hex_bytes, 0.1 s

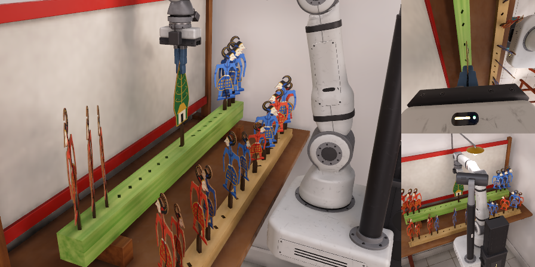R -57 281 1189, 0 100 -2, 93 -1 -38, 1. Base. Camera 1468, 0 38 93, 100 0 0

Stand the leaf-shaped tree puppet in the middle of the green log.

82B7ED80C7FF80F81CFFF800800800
